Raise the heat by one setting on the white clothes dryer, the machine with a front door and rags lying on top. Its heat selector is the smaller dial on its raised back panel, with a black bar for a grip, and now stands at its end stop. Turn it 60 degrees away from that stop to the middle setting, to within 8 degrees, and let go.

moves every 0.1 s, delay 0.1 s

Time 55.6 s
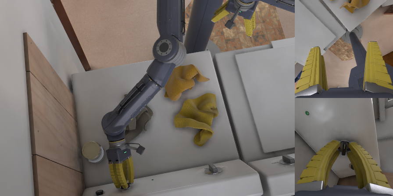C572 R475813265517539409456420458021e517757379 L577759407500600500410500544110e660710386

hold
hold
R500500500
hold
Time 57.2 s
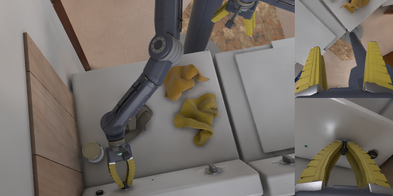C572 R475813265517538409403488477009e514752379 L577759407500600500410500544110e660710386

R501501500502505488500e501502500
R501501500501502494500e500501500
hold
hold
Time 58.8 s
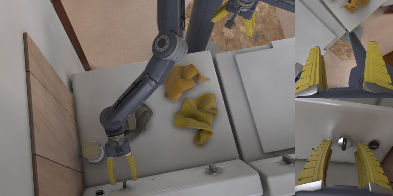C572 R474811273517538409402501482064e519746378 L577759407500600500410500544110e660710386

R501497532
R502500525
R502500517
R502500508
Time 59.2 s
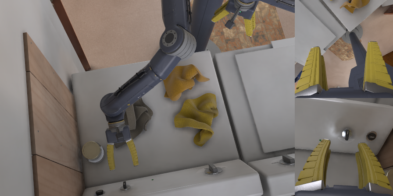C572 R474810284517538409402501482071e524740379 L577759407500600500410500544110e660710386

hold
R500501500
hold
hold
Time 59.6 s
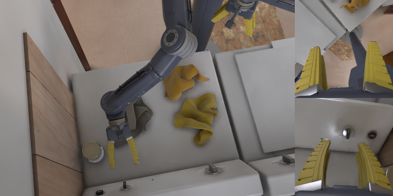C572 R474810285517538409402501482071e524740379 L577759407500600500410500544110e660710386

hold
hold
hold
hold
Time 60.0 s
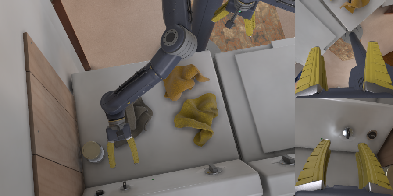C572 R475810285517538409402501482071e524740379 L577759407500600500410500544110e660710386

hold
hold
hold
hold
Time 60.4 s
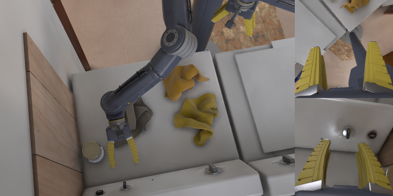C572 R474810285517538409402501482071e524740379 L577759407500600500410500544110e660710386

done
